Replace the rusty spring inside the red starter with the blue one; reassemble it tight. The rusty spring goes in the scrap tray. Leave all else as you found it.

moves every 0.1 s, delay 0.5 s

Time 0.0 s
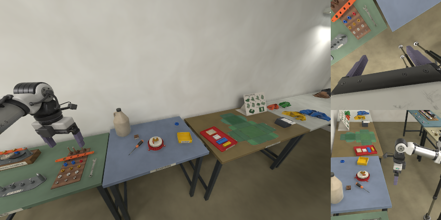C530 R400591328500600500600500501110e417555242

hold
R500497500
R500491500e500491500
R500482500e500482500
R500475500e500476500
R500472500e501475501
R500475500e501477501
R500479500e500480500
R500482500e499481500
R500485500e499481499
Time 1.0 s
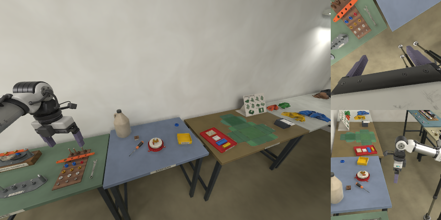C530 R400590328500600500600500501110e417556242

Re499488499
R500498500
hold
hold
hold
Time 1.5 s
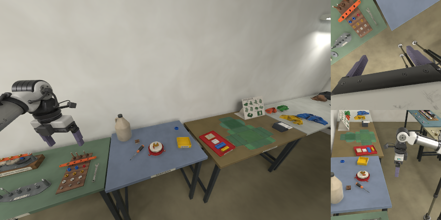C530 R400590328500600500600500501110e417556242

hold
R500500500 B502498502
B505494504
B509488507
B512483510
B516479514
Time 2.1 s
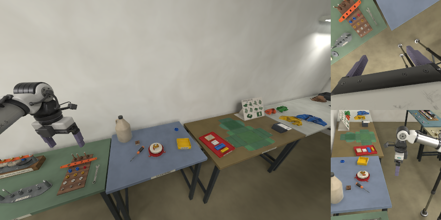C530 R400591328500600500600500501110e417555242

B519475517
B523471519
B526468522
B529465524
B531462526
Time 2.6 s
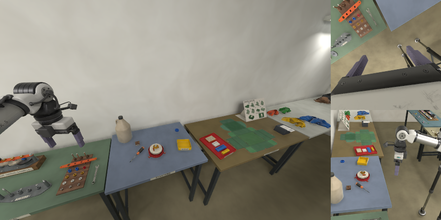C530 R400591328500600500600500501110e417555242

B532459527
B534457529
B535455530
B536455530
B537454530
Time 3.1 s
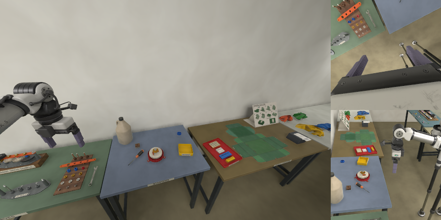C530 R400591328500600501600500501110e417555242

B537455531
B536455531
B535456530
B534457528
B532460527
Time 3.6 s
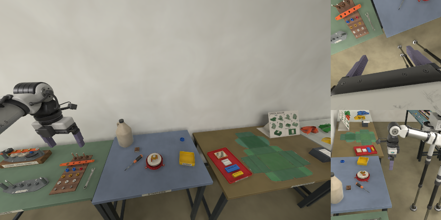C530 R400591328500600500600500501110e417555242

B530462525
B528465524
B525468522
B522472519
B519476516
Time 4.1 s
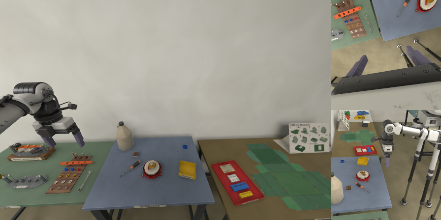C530 R400591328500600501600500501110e417555242

B516480513
B512485510
B508489507
B504494504
hold
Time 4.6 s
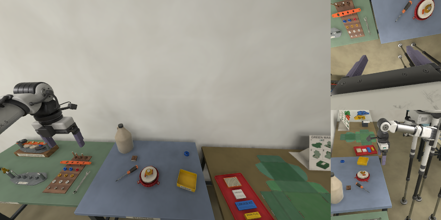C530 R400591328500600500600500501110e417555242

hold
hold
R505506503501495500460
R510513507503490500460
R514520511504485500460
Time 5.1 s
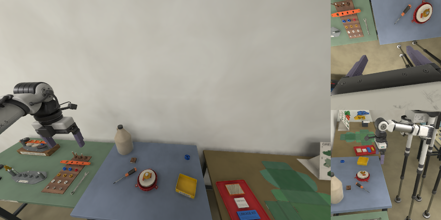C530 R400591328500600500600500501110e417555242

R516524513505482501500
R517525513505480501460e498505497
R517525513505480501460e499503498
R517525513505480502463
R517525513505480502500
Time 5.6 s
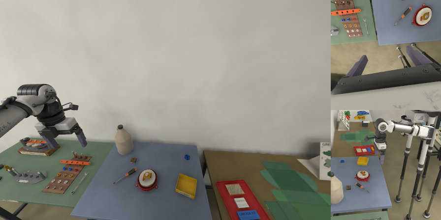C530 R402592329500600501600500506110e417556241

R517524513505480502500
R517524513504481502500
R517525513504481503500e500500510
R517525513504480504500e501499512
R516525512504480504500e501499514
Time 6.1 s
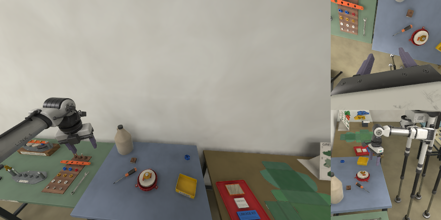C530 R410606336495599510591500540067e416559241

R516525512503480504500
R516524512503480504500
R517525512503480504500
R516525512503481504500
R516525512503481504500e505503529
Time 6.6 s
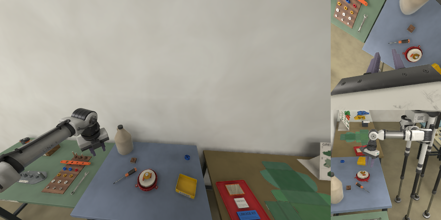C530 R419619343486598514572500569034e416560245

R516525511502480505500
R517524511502480505500
R517524510501480505500
R516524510501480505500
R516525510500480505500
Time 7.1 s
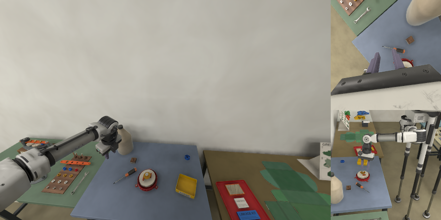C530 R427631349474596512544500590034e416562256

R517525510500481505500e514514537
R517525510500481505500e516514537
R517524510500480505500
R517524509499480505500
R516525509499480505500
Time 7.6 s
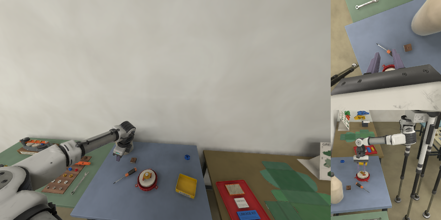C530 R436644354463593504511500599034e420566273

R514527507498481505500
R512527505498481505500
R509528502498482505500e519521523
R506526501498483504500
R503520500498487503500
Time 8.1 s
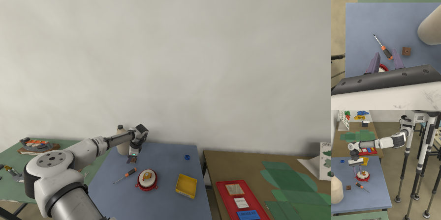C530 R444657359456589489476500597034e428575291

R501513500499492502500
R500506500500496501500
hold
R500500500
hold
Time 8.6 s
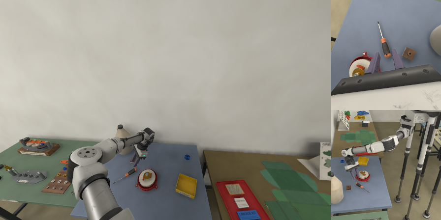C530 R450670362455585471446500584034e438586304

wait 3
R496510497
R492519493
R489524490
R488521491e495508494
R490518492e496506495
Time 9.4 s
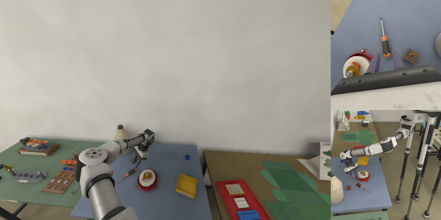C530 R450674362457584467439500579034e440589306

R493514495e498505497
R497512498
R499509500
R500506500
hold
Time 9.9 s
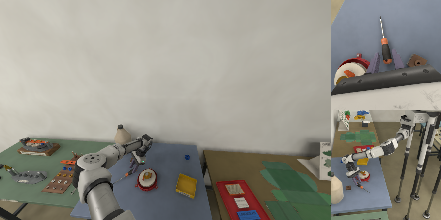C530 R445683358457584467439500579034e438594303

hold
R500501500
R500499500500500499467
hold
hold
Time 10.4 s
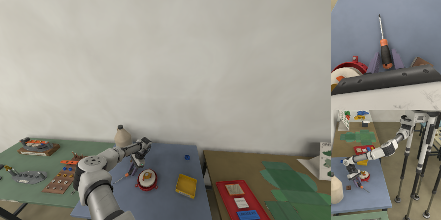C530 R444687357456584467439499579034e437596303

hold
hold
hold
R500498500
R500489500
R500479500500501500500
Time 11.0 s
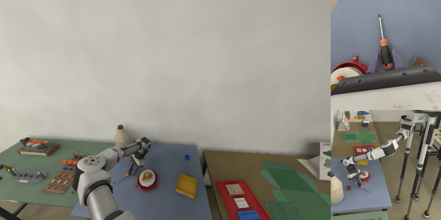C530 R444687357457584467439500579029e437596303

R500473501502507497500
R500472502504512494500e485476485
R500473502505516491500e481475479
R501473503505517491500
R502475502505517490500
R504476502504517490500
